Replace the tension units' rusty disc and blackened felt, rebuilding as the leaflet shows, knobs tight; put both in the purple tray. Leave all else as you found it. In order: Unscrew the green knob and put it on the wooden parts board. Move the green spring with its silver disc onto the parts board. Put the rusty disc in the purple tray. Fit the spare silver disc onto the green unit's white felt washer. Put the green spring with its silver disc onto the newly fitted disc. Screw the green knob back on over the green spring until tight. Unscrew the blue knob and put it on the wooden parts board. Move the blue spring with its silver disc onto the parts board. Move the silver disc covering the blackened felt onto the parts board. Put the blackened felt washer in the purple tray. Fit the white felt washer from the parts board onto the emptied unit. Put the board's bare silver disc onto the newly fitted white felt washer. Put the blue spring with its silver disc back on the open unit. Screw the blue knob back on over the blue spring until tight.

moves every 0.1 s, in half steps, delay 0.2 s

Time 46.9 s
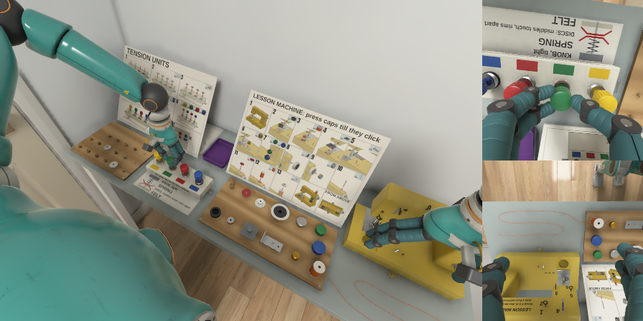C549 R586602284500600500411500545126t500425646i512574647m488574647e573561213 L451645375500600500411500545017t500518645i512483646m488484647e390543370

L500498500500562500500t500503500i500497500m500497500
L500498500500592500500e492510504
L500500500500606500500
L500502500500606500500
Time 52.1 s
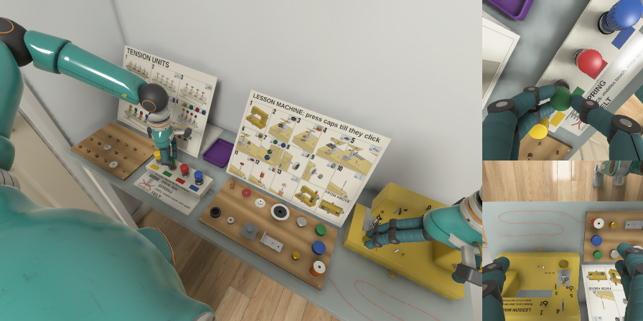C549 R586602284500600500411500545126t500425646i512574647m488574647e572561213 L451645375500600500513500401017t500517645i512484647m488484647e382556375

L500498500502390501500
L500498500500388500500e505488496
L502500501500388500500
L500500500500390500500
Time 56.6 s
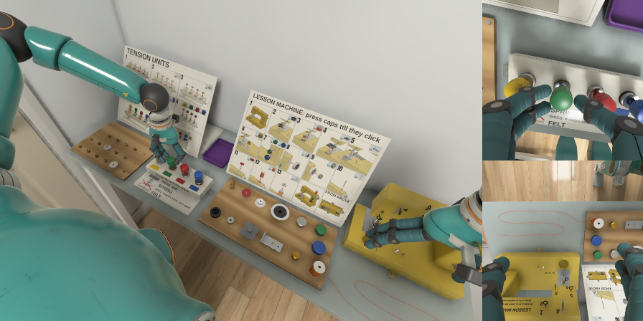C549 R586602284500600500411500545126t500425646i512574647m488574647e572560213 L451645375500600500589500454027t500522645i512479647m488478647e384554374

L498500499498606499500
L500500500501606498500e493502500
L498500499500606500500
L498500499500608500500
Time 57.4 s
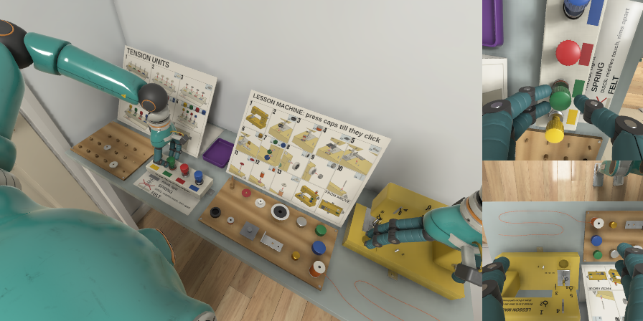C549 R586602284500600500411500545126t500425646i512574647m488574647e572561213 L451645375500600500450500413027t500522645i512479647m488478647e381558375

L499500502500580500500
L500500500500552500500
L500500500500526500500
hold
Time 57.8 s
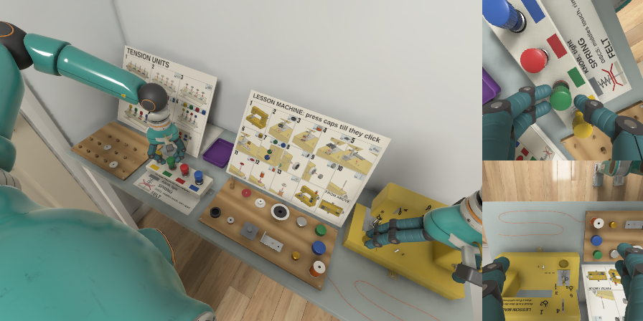C549 R586602284500600500411500545126t500425646i512574647m488574647e572560213 L450645375500600500408500462027t500522645i512479647m488478647e381558375

L500500500
L500500500500500500500
hold
Lt500496500i500505500m500505500
L500500500500498500500m500506500
L500500500500496500500t500495500i500505500m500506500
L500500500500490500500t500495500i500501499m500503499
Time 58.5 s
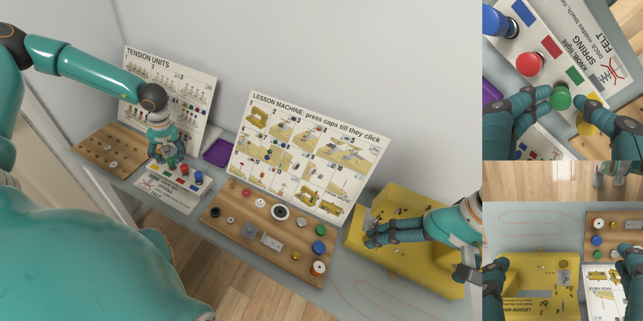C549 R586602284500600500411500545126t500425646i512574647m488574647e572560213 L450645375500600500405500469023t500521645i512481647m488480647e380559375

L500500500500480500500t500498499i500503499m500503498
L500502500500462500500t500494497i500506498m500507497
L501500498500442500500t500489495i500510497m500511496e503494500
L501500498500418500500t500488495i500510496m500512496
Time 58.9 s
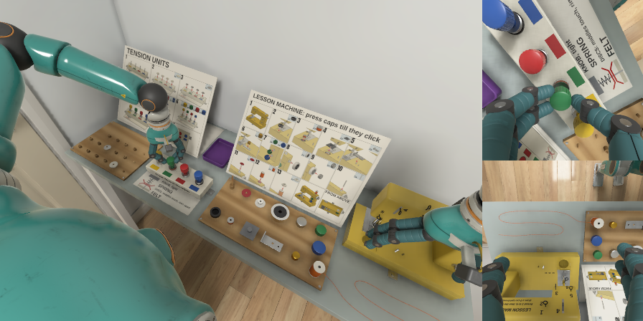C549 R586602284500600500411500545126t500425646i512574647m488574647e572560213 L451645375500600500409500458019t500518645i512482647m488482647e380559375

L501500498500400500500i500509497e503492500
L501498498500392500500
L501498498500390500500e506490499
L500500500500388500500
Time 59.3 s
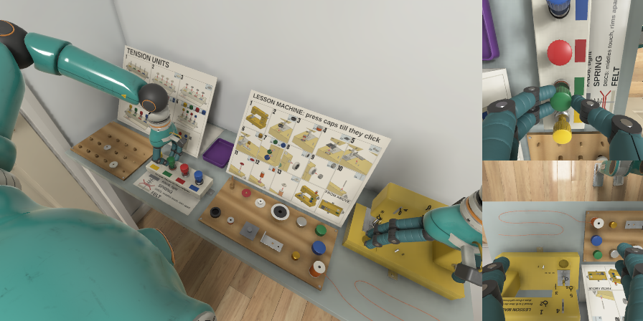C549 R586602284500600500411500545126t500425646i512574647m488574647e572560213 L451645375500600500453500412017t500517645i512484646m488483646e381558375

L500500500500388500500e506490499
Re502506501 L500500500500390500500
L500498500500390500500e505488496
L500498500500388500500
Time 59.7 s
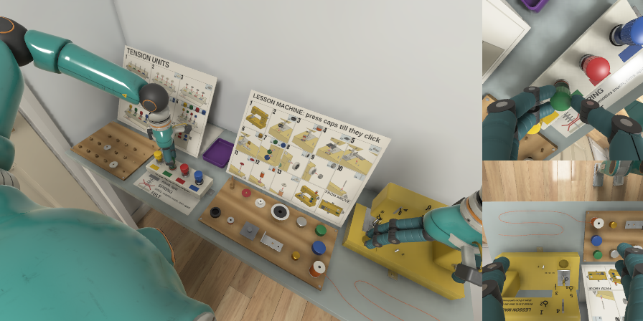C549 R586602284500600500411500545126t500425646i512574647m488574647e572560213 L451645375500600500533500406017t500517645i512484646m488484646e382556375

L500498500500388500500e505488496
L500500500500388500500
L500500500500388500500e508486496
L499498502500388500500
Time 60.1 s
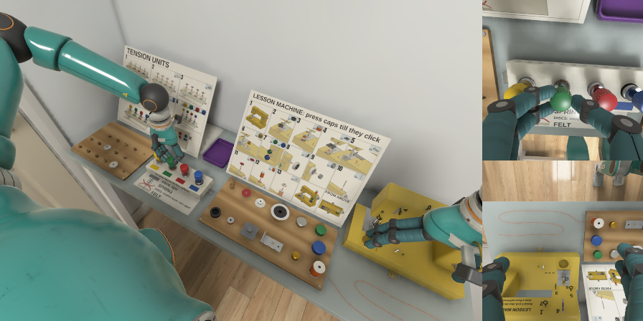C549 R586602284500600500411500545126t500425646i512574647m488574647e572561213 L451645375500600500588500452017t500518645i512484646m488484646e383554374

L500498500500388500500
L500500500499388502500
L500498500500388500500e511486495
L500498500500390500500
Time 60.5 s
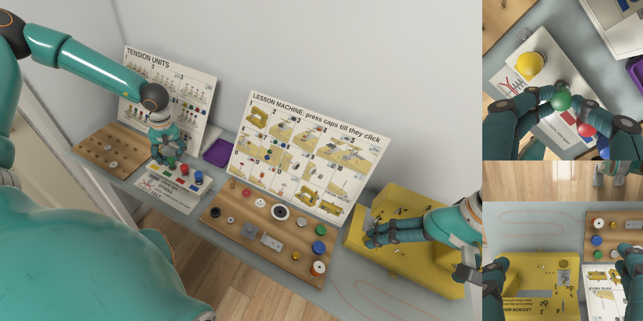C549 R586602284500600500411500545126t500425646i512574647m488574647e573561213 L451645375500600500591500542017t500518645i512484646m488484646e384552374

L500498500500390500500
L497498500500388500500e509486494
L498496499500388500500
L500496500500388500500
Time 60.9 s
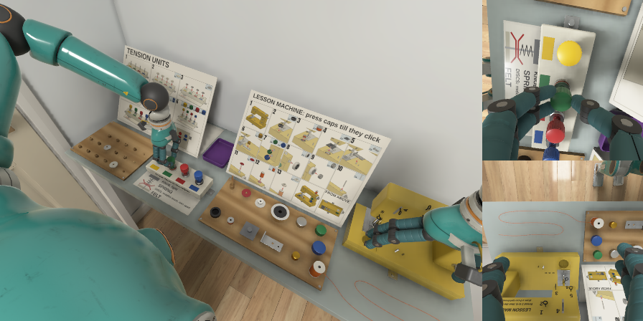C549 R586602284500600500411500545126t500425646i512574647m488574647e572561213 L451645376500600500530500595017t500518645i512484646m488484646e386549373

L498498499500390500500
L498498499500390500500e509480491
L498498499500394500500
L500498500500414500500
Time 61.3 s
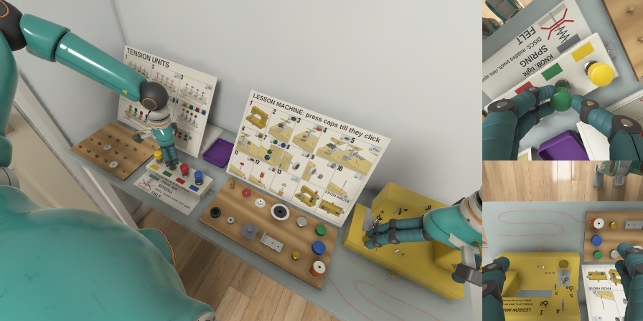C549 R586602284500600500411500545126t500425646i512574647m488574647e572561213 L451644375500600500450500586017t500518645i512484646m488484646e387546372

L500498500500436500500
L500500500499466502500
L500500500
hold
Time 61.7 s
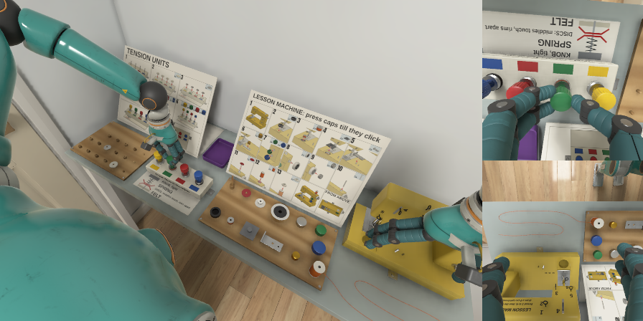C549 R586602284500600500411500545126t500425646i512574647m488574647e573561213 L451644375500600500411500545017t500518645i512484646m488484646e388543370

hold
L500490500
L499480502
L494472505501510498500
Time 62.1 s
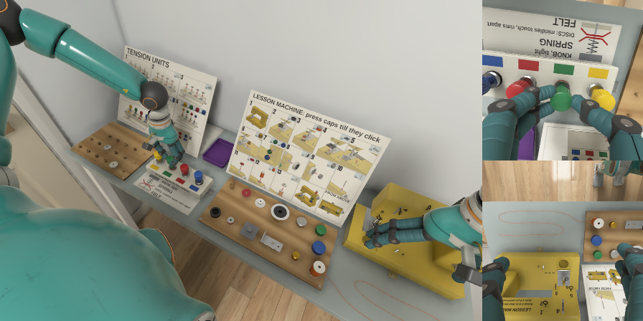C549 R586602284500600500411500545126t500425646i512574647m488574647e572561213 L451644375500600500410500544017t500518645i512484646m488484646e389543370

L486472512500520500500
L469480529500528500500
L454492546500534500500
L443502555500536500500e440532501
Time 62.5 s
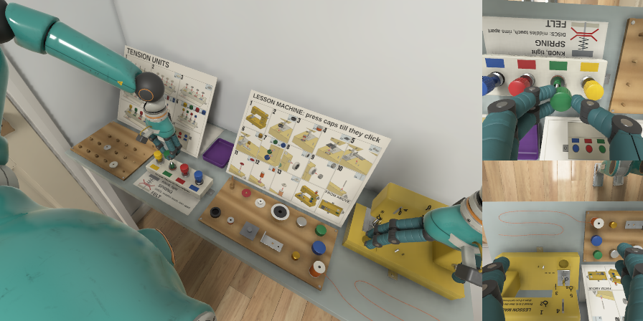C549 R586602284500600500411500545126t500425646i512574647m488574647e573561213 L448638377500600500415500553017t500518645i512484646m488484646e385542369

L441510558500536500500
L439516560500534500500
L441520558500534500500
L441524558500536500500m500510497
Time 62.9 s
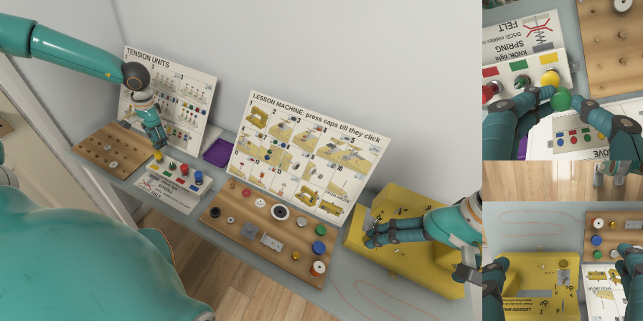C549 R586602284500600500411500545126t500425646i512574647m488574647e572561213 L436639390500600500432500573017t500518645i512484646m488484646e373547369

L442530557502536501500
L445536552502534501500
L450542548500534500500
L463542537500536500500
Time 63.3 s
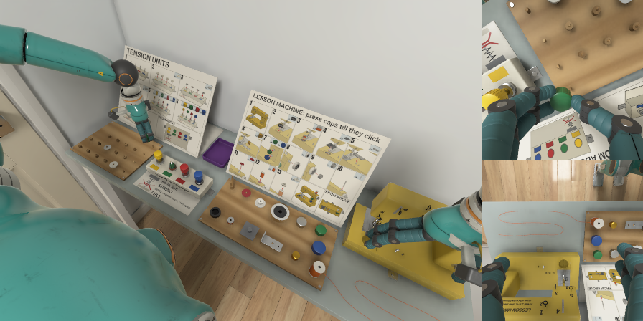C549 R586602284500600500411500545126t500425646i512574647m488574647e572561213 L423645402500600500453500588017t500518645i512484646m488483647e365553368

L477540525502534501500
L489532512502528501500
L495524504503518500500e506506505
L500512500501510498500
